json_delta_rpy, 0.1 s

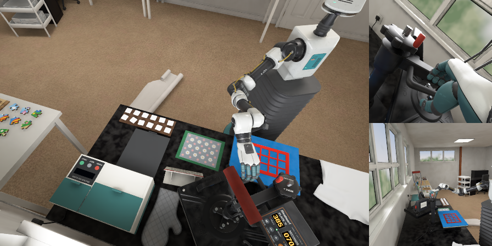R 581 -578 341, 42 -1 -91, 91 -4 42, 46, tips 15 16 124, 21 77 125, 4 77 125, -13 78 122, -28 80 109. Base. Camera 797 -941 1124, -54 15 -83, 21 98 4

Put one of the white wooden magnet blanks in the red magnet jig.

{}
